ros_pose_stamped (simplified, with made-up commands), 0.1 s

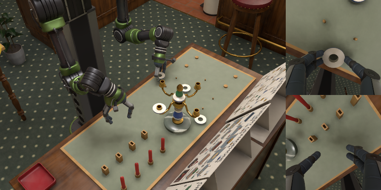R 524 -250 145, 13 -4 -99, -56 -83 -4, 65, tips 0 -42 145, 12 41 146, -12 41 146. L 395 157 44, 0 2 -100, 40 -92 -2, 49, tips 0 35 145, 12 -31 147, -12 -31 146. Base. Camera 1182 -725 1112, -50 48 -72, 72 70 -4
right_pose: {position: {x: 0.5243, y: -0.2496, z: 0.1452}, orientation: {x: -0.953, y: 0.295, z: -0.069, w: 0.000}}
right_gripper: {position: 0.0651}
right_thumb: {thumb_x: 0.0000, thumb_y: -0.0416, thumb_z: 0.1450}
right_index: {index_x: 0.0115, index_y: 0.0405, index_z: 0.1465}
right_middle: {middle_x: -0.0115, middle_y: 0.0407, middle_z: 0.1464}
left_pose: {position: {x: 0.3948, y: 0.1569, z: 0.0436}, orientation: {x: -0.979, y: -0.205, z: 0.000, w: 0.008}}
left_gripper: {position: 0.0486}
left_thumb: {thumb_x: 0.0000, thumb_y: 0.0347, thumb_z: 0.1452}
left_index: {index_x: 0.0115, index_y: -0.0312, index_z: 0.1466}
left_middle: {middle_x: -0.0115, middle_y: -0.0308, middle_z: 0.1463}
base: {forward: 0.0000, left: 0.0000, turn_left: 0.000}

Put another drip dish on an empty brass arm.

right_pose: {position: {x: 0.5244, y: -0.2499, z: 0.1450}, orientation: {x: -0.953, y: 0.295, z: -0.069, w: 0.000}}
right_thumb: {thumb_x: 0.0000, thumb_y: -0.0419, thumb_z: 0.1450}
right_index: {index_x: 0.0115, index_y: 0.0409, index_z: 0.1465}
right_middle: {middle_x: -0.0115, middle_y: 0.0410, middle_z: 0.1464}
left_pose: {position: {x: 0.4110, y: 0.1428, z: 0.0860}, orientation: {x: -0.976, y: -0.218, z: -0.004, w: -0.003}}
left_gripper: {position: 0.0340}
left_thumb: {thumb_x: 0.0000, thumb_y: 0.0206, thumb_z: 0.1426}
left_index: {index_x: 0.0115, index_y: -0.0216, index_z: 0.1450}
left_middle: {middle_x: -0.0115, middle_y: -0.0208, middle_z: 0.1443}
base: {forward: 0.0000, left: -0.0001, turn_left: 0.000}
